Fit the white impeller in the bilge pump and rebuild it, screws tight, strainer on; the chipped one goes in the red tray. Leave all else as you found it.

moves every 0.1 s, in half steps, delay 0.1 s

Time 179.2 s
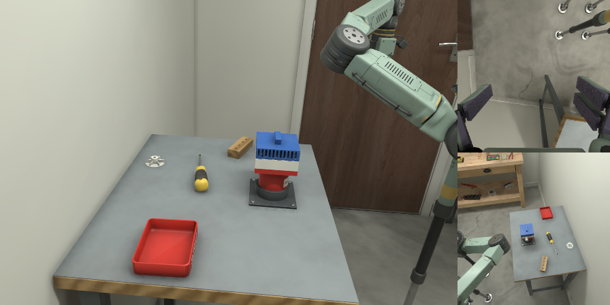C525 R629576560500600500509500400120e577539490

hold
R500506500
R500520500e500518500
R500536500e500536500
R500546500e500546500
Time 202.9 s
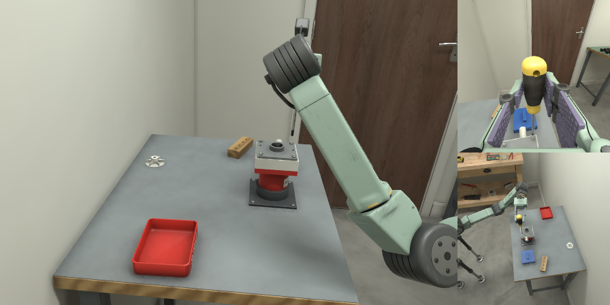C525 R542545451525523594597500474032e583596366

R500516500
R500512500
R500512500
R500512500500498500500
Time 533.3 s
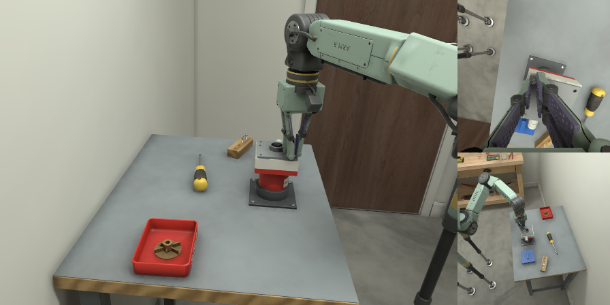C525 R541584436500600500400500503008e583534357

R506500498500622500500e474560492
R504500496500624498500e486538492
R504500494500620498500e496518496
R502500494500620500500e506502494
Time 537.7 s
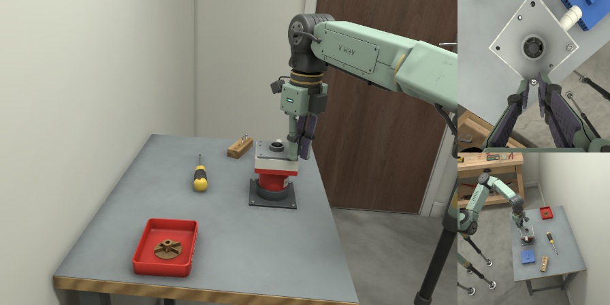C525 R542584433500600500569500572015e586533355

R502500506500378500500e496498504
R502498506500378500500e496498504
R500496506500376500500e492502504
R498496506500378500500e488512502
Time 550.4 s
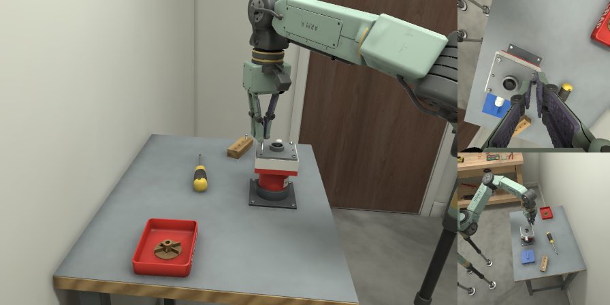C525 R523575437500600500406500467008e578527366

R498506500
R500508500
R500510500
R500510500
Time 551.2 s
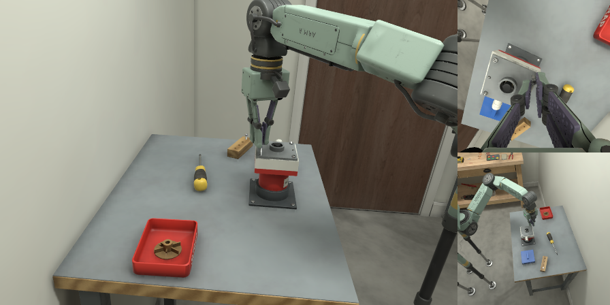C525 R522579437500600500406500467008e577528366

R500510500
R500510500
R502512500
R502512500
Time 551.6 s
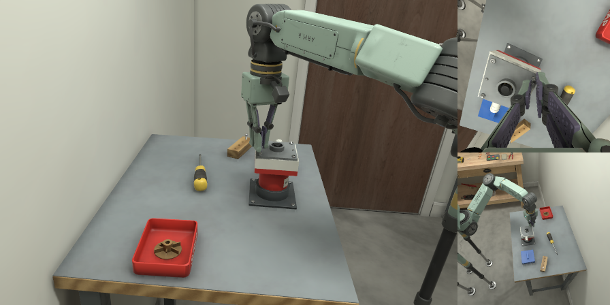C525 R523582437500600500406500467008e577529366

R500510500
R500510500
R500510500
R500508500
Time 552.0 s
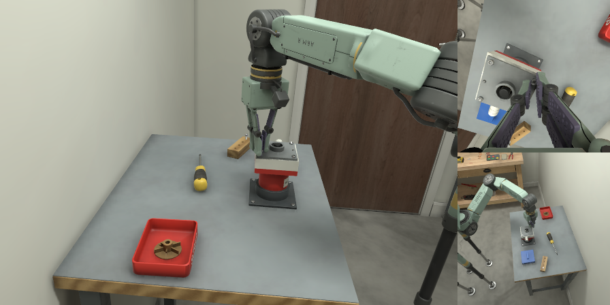C525 R523584437500600500406500467008e577530365

R500504500
hold
hold
R502502500500550500500
R504502500500600500500
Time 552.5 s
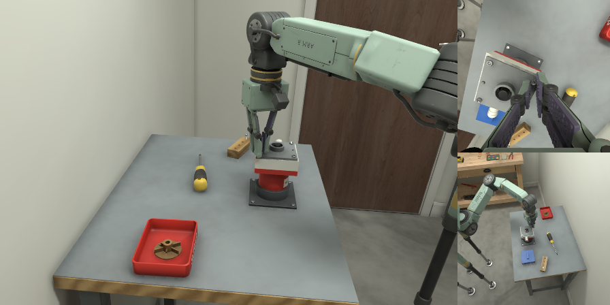C525 R523584437500600500405500470008e576531365

R506502500500622500500e482548490
R506502498500622500500
R504502496500624500500
R504502496500622500500
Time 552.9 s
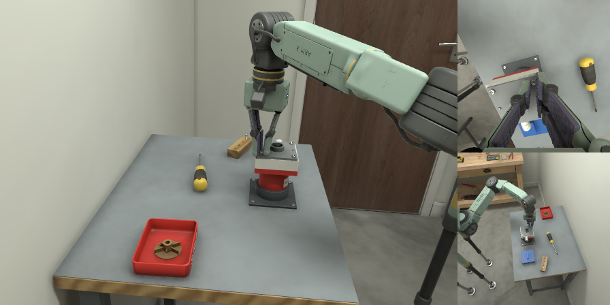C525 R524584437500600500411500545008e574538363

R502502494500624500500e498514496
R500502494500622500500
R500502494500622500500e506496496
R498502494500620500500
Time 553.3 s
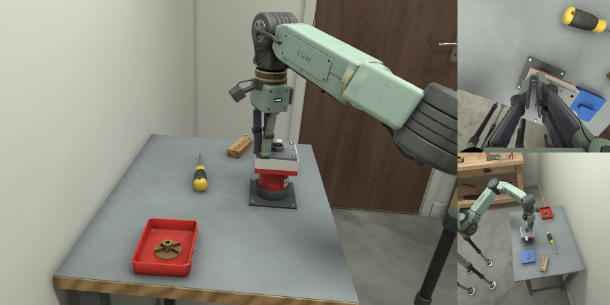C525 R525584436500600500490500599008e573542362

R496502494500622500500e504496498
R496502496500622500500e500500500
R494502496500622500500e502494500
R494502498500622500500e498500502
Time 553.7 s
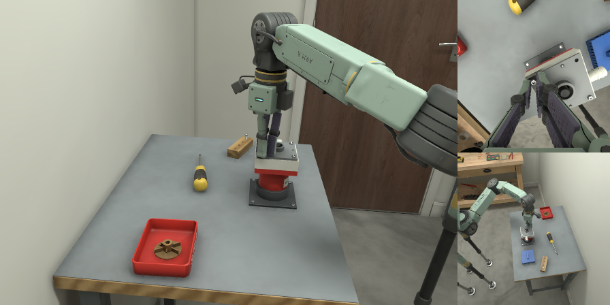C525 R524584435500600500572500570008e574542361

R492502498500620500500e498500502
R492502500500620500500e498500502
R492502502500622500500e494506504
R494502504500620500500e498496504
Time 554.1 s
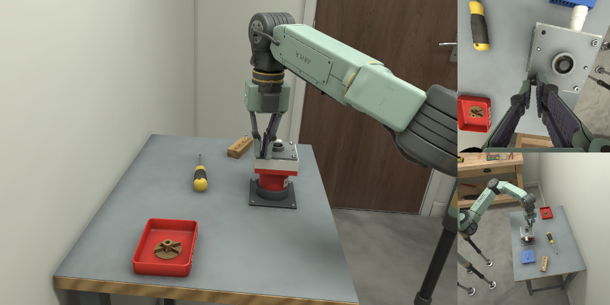C525 R523584434500600500600500498008e573542362

R494502504500624500500
R494502506500622500500e498496504
R496502506500620500500
R498502508500620500500e498496504
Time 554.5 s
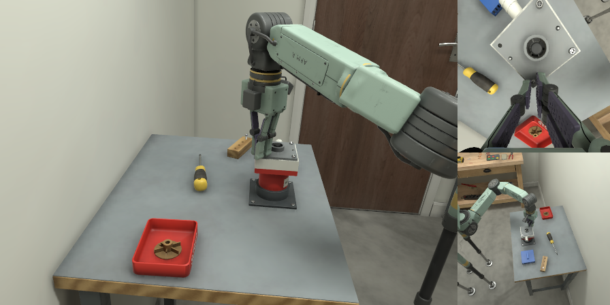C525 R522584435500600500561500421008e572543363

R498502508500624500500e498496504
R500502508500622500500e492510504
R502502506500618500500e486528504
R502502506500612500507
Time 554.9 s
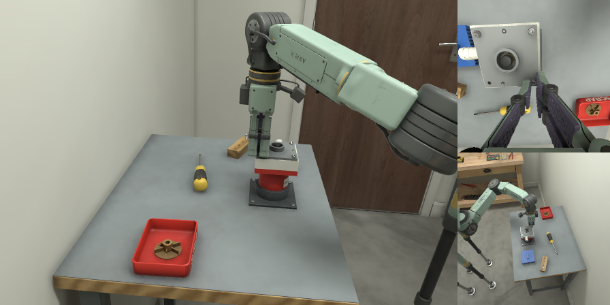C525 R522584436500600500466500406008e570545364

R502502504500572500500
R500502502500528500500
hold
R500502500500492500500
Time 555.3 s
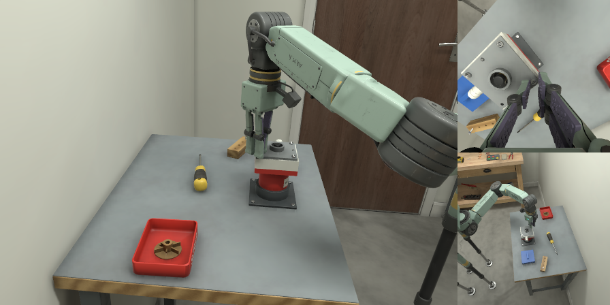C525 R522584437500600500430500429015e569548364

R498500498500448500500
R498498496500404500500
R498498494500382500500
R498498492500378500500
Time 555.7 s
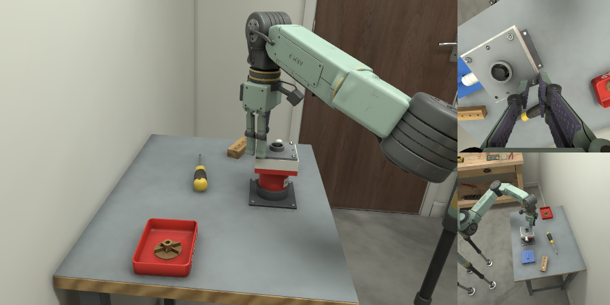C525 R522584437500600500469500405015e571543364

R500500492500380500500
R502500494500378502500e522456498
R504500496500380502500
R504498494500380500500e512482498
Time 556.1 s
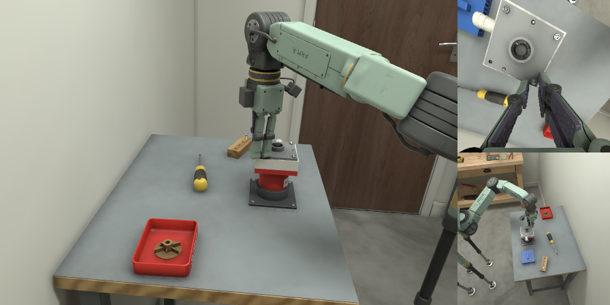C525 R522584435500600499555500416015e575534363

R504500496502378500500e510492496
R504500498502380502500e504504494
R508500498500378502500e506496496
R508500500500380500500e502502496
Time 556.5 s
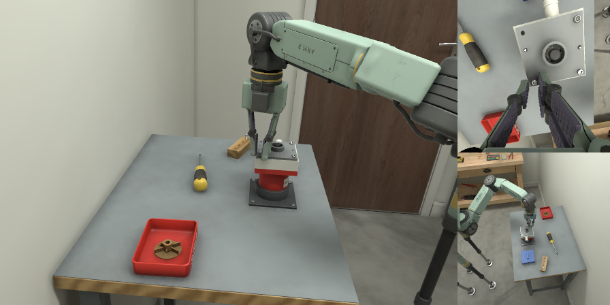C525 R523584434499600500598500480015e577534363

R506500502500380500500e504494500
R506500504500376500500e500500500
R504500504500378500500e500498500
R504500504502380500500e496504502
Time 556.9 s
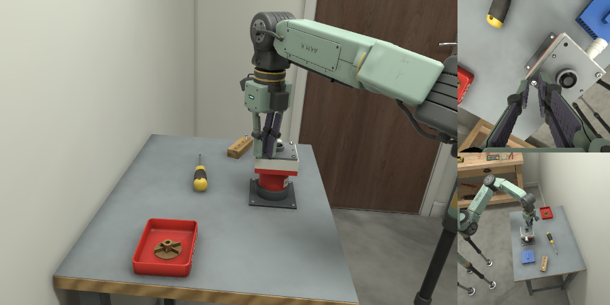C525 R524584435500600500569501572015e577533362

R502500506500382500500e496506500
R502500506500380500500e496502504
R500500506500380500500e498498504
R498500506500378502500e498498504
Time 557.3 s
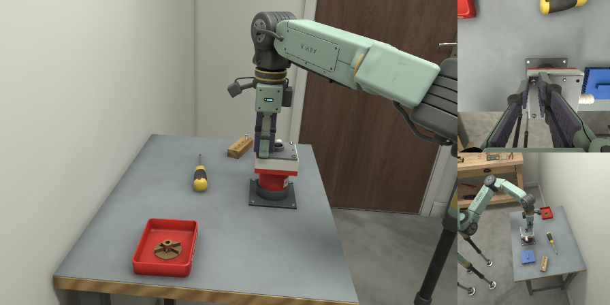C525 R525584436500600500499500600015e577534363

R496500506500378502500e492506504
R496500506500380500500e494498506
R494500504500378500500e494502504
R494500502500376500500e498496504
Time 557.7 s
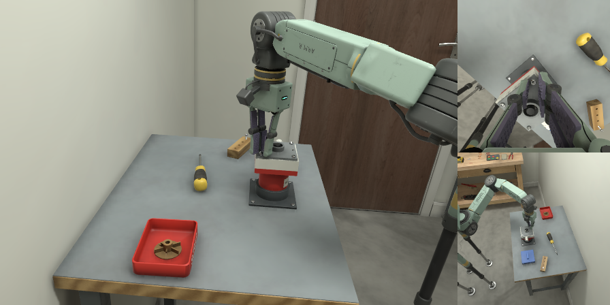C525 R524584437500600500415500552015e575534364

R494502502500380500500
R494502500500386500493
R496500500500430502500
R498500500500476502500
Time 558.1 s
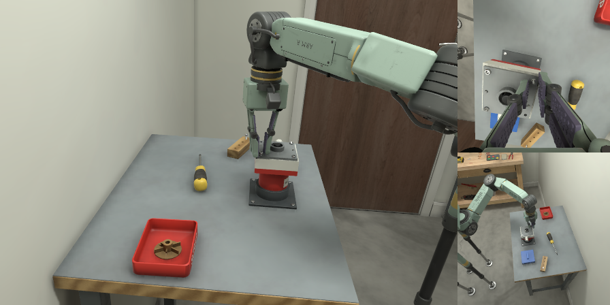C525 R523584437500600500404500472013e577528366

R500500500500496500500
R500500500500500500497
hold
hold
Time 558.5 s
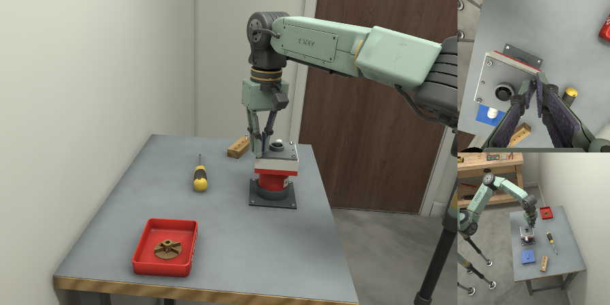C525 R523584437500600499405500467008e577528366

R502500500500550500500e492526492
R504500500500600500500
R506500498500620498500
R506500498500620500500
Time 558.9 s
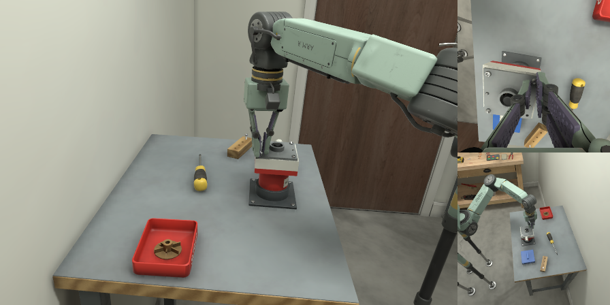C525 R523584438500600500401500514008e575535364

R504500496500620500500
R504500494500622500500e486546492
R502500494500622500500e492530494
R500500492500620498500e500508496
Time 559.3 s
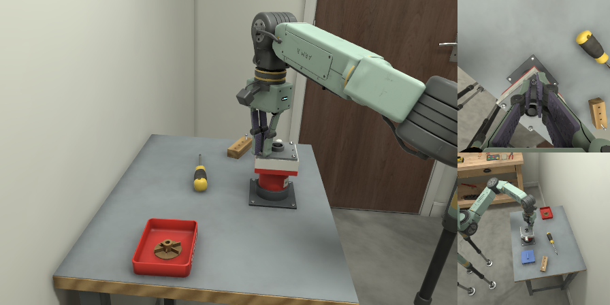C525 R525584437500600500449500586008e573542362

R498500492500620500500e504498496
R498500492500620500500e504496498
R496500494500622500500e504496498
R494500494498622500500e502496500
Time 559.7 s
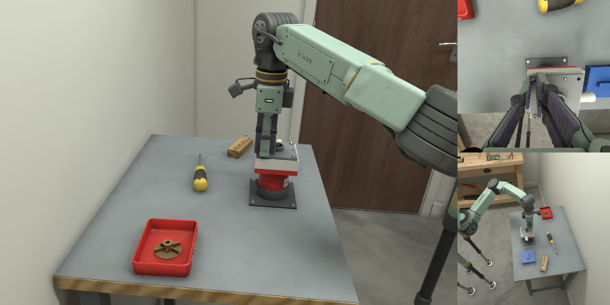C525 R525584435500600500535500594008e574542361

R494500494500620500500e498506500
R492500496500620500500e500498500
R492500498500622500500e496504502
R492500500500620500500e500496502
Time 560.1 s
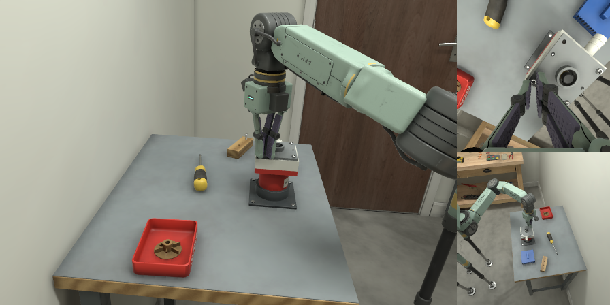C525 R524584434500600500595500531008e573543361

R492500502500620500500e496502504
R492500502500620500500e498496504
R492500504500622500500e496500504
R494500506500620500500e496500504
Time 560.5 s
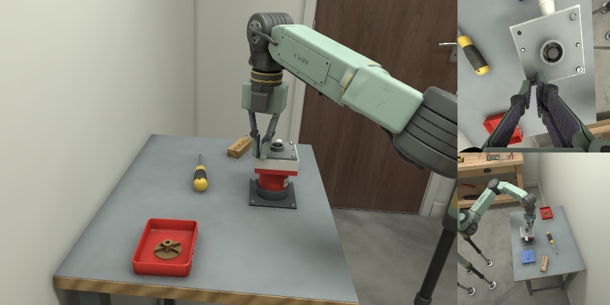C525 R522584434500600500589500454008e573543362

R496500506500620500500e498496504
R496500508500622500500
R498500508500622500500e498496504
R500500508500622500500e498496504
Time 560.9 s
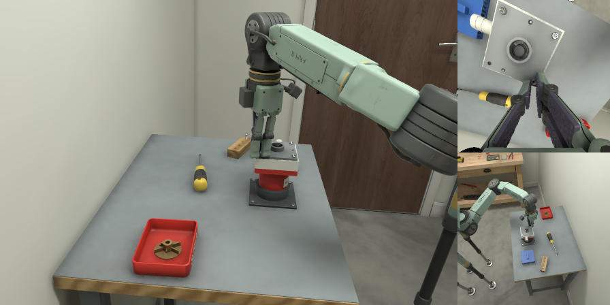C525 R521584436500600500510500400008e572543363

R502500506500622500500e492512504
R502500506500614500507
R502500504500572500500
hold
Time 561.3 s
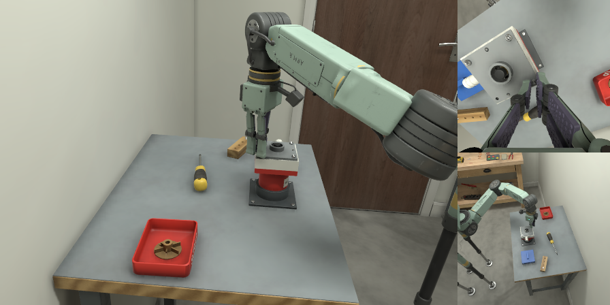C525 R522584437500600500433500426011e570546364

hold
R500502500500492500500
R498500496500450500500
R498498494500404500500
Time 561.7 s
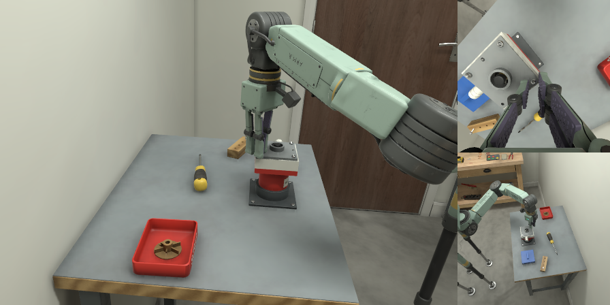C525 R522584437500600500434500425015e570545364

R498498494500384500500
R498498494500378500500
R500500492500380500500
R502500494500378502500
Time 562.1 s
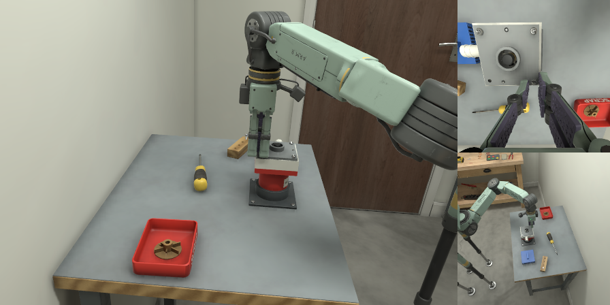C525 R521584436500600500501500400015e573540364

R504500494500380502500
R504500494500380500500e512484496
R504500496500382500500e502504494
R506500498502380500500e502506494
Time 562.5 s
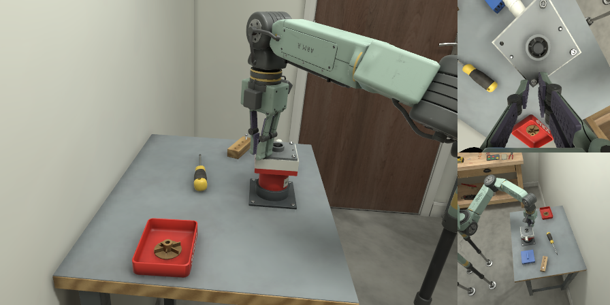C525 R522584434500600499579500439015e576533363

R508500498500378500500e504500496
R506500500500380500500e504498498
R506500502500376500500e502498500
R506500502500380500500e502498500
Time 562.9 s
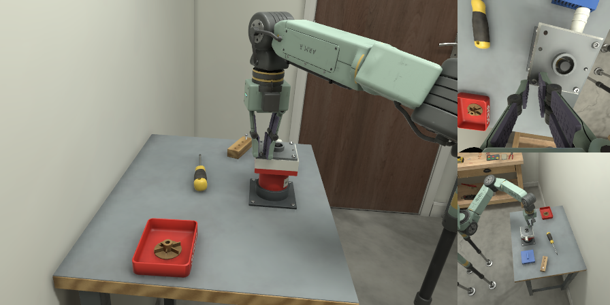C525 R523584434500600500594500534015e577534362

R506500504500378502500e502496500
R504500506500380502500e500496502
R502500506500376500500e496504502
R502500506500378500500e496500504
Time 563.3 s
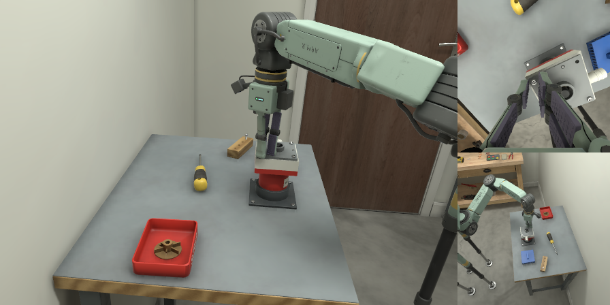C525 R525584435499600500533501595015e577533363

R500500506500378500500e494506502
R498500508500380500500e494504504
R496500506500378500500e494504504
R496500506500380502500e498496504
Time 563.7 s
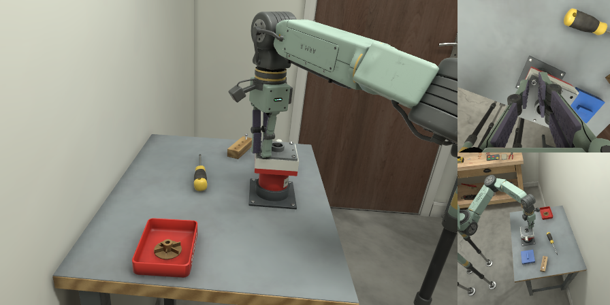C525 R524584437500600500446500584015e576534364

R496500504500378502500e496500504
R494500502500380500500
R492500500500378500500e508476508
R494500500500384500493e502492502
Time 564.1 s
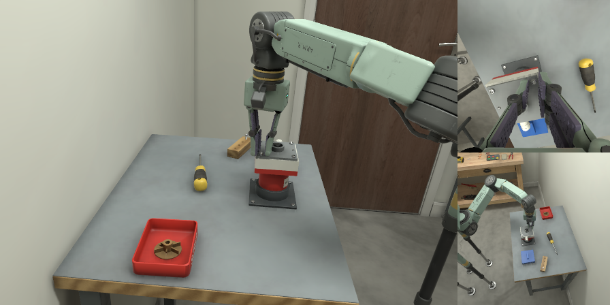C525 R523584437500600500401500511015e576531365

R496500500500426500500
hold
R500500500500496502500
R500500500500500502497
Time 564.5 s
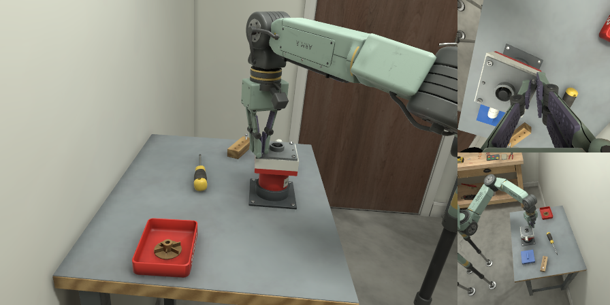C525 R523584437500600500405500468009e576531365

hold
hold
R502500500500550500500e490526494
R504500500500600500500
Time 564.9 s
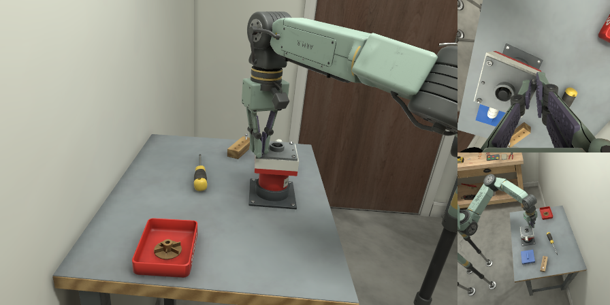C525 R523584437500600500405500467008e576531365

R506500498500622498500
R504500498500620500500
R504500496500622500500
R502500496500620500500e496518496
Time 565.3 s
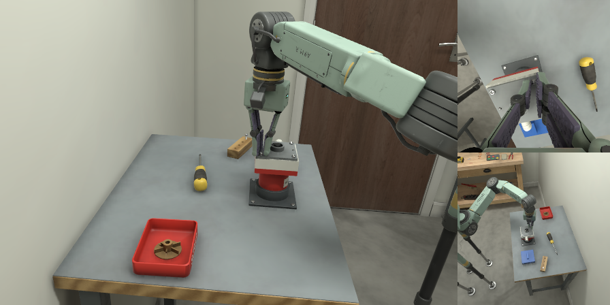C525 R524584437500600500416500555008e573541363

R502500494500622500500
R500500494500624500500e504502496
R498500494500624500500e504496498
R498500494500622500500e506490498
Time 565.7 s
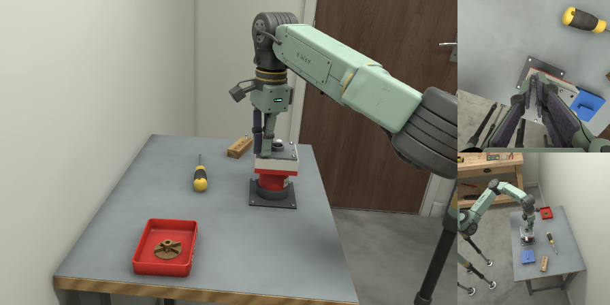C525 R525584436500600500491500600008e573542362

R496500494500620500500e502498498
R494502494498622500500e498506500
R494502496500620500500e500500500
R492502498500622500500e500500500
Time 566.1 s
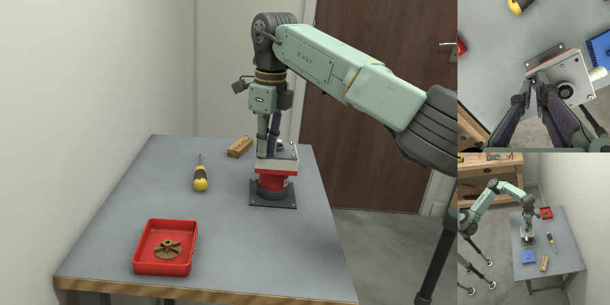C525 R524584435500600500572500569008e573543361

R492502498500622500500e502494500
R492502500500624500500e496506502
R492502502500620500500e498496504
R492502502500622500500e496502504
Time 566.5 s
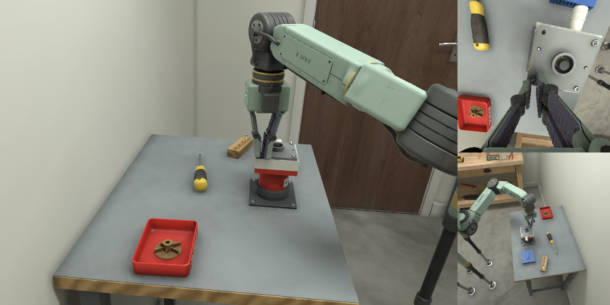C525 R523584434500600500599500486008e573542362

R494502504500620500500e498496504
R494502506500624500500e496500504
R496502506500624500500e496500504
R498502506500622500500e496500504
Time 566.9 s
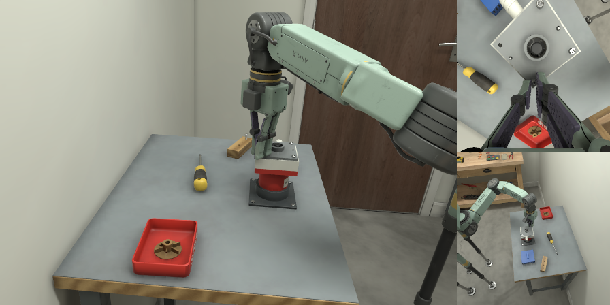C525 R522584435500600500561500421008e573542363

R498502506500620500500
R500502506500622500500e496500504
R502502506500622500500e498498504
R502502506500612500507
